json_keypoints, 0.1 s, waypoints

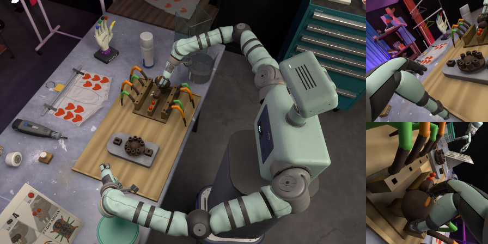R 484 -423 1072, 39 -13 -91, 31 95 0, 53, tips 13 4 105, 20 70 105, 5 69 105. L 635 125 1126, -5 -39 -92, -62 73 -28, 81, tips 13 10 103, 18 -89 104, 3 -90 105. Base. Camera 401 546 2173, -2 -55 -83, -100 -3 5
{"right": {"points": [436.4, -408.1, 1181.5, 472.2, -458.3, 1072.2, 495.1, -388.7, 1072.3], "thumb": [13.0, 4.1, 104.9], "index": [19.8, 70.4, 105.4], "middle": [5.2, 69.4, 105.3]}, "left": {"points": [641.4, 172.2, 1236.4, 603.5, 161.5, 1112.4, 666.3, 88.1, 1140.3], "thumb": [12.7, 10.3, 103.3], "index": [17.8, -89.0, 104.3], "middle": [3.4, -89.5, 105.3]}, "base": [0.0, 0.0, 0.000]}

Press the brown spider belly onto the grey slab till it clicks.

{"right": {"points": [437.7, -409.3, 1183.0, 472.1, -458.0, 1072.8, 494.6, -389.6, 1073.1], "thumb": [13.0, 3.2, 104.9], "index": [20.8, 70.1, 105.4], "middle": [5.2, 67.3, 105.2]}, "left": {"points": [640.3, 171.5, 1236.3, 603.0, 160.5, 1112.1, 666.2, 87.5, 1140.4]}, "base": [0.0, -0.1, 0.000]}
